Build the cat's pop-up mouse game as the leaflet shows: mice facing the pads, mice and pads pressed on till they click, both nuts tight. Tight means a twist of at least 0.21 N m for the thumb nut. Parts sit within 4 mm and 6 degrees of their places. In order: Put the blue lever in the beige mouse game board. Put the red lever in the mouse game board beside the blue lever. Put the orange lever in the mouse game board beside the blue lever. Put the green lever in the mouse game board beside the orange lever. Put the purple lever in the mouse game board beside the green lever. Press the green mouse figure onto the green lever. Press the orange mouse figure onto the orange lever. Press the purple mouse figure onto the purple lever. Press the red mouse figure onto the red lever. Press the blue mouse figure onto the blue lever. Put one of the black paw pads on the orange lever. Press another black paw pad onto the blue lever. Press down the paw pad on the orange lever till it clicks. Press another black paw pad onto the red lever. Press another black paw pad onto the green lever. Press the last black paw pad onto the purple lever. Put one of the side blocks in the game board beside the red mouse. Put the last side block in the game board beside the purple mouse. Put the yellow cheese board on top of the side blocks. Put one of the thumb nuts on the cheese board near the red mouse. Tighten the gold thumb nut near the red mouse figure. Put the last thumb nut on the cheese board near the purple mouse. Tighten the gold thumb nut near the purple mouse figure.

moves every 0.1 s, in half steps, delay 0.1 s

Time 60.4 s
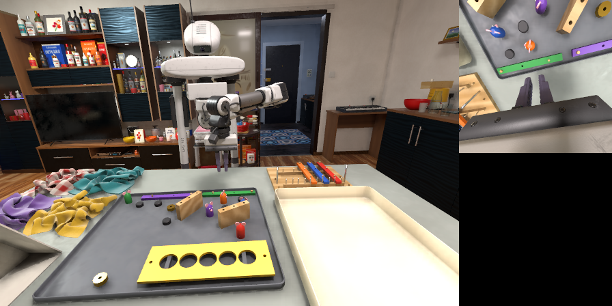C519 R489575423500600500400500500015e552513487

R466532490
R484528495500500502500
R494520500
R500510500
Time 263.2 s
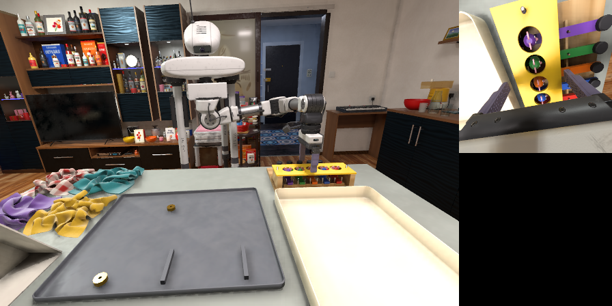C519 R571576432500600499497501600110e563530523

R393490472500462502500
R388496470500454502460
R388500470500450502460
R387500472500446500473
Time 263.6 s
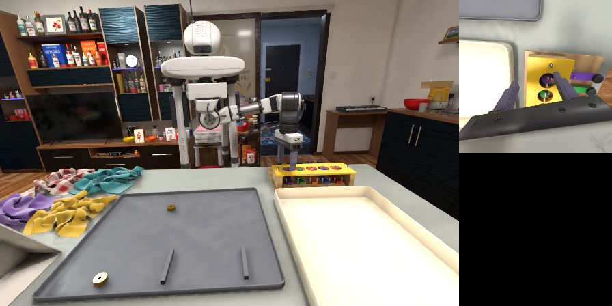C519 R548574426500600499467501594063e562527517

R387500472500446500500e491486445
R387500472500446502500
R388500470500446502500
R388498470500446502500
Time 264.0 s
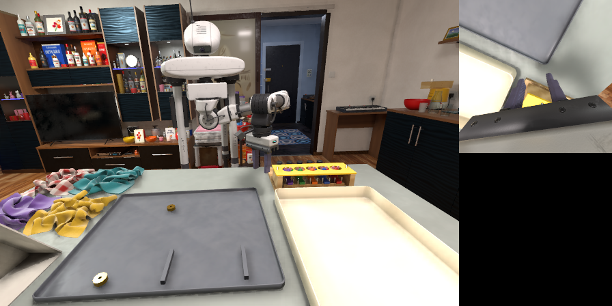C519 R524574420500600499433501574043e560523505

R387500472500446502500
R389500472500446502500
R389500472500448500500
R388500470500448500500
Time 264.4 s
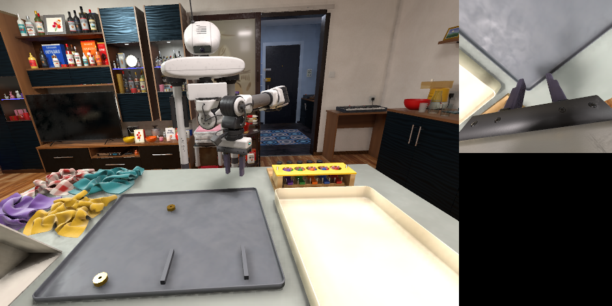C519 R499574413500600499409500542043e554517489

R387500472500446500500
R388500470498446502500e446490421
R388500470498446502500e445512417
R387502472500446502500e436510418
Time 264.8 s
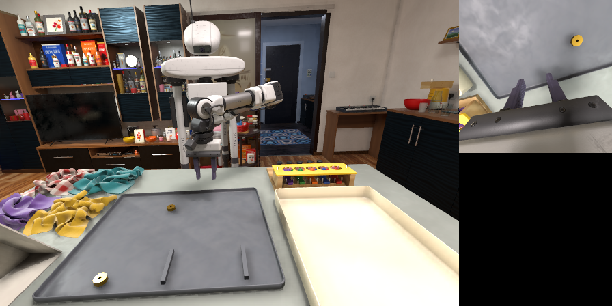C519 R475574407500600499400500503043e543512471

R391504472500446500500
R403512475500446500500
R419520479500448500500
R445530485500454500500
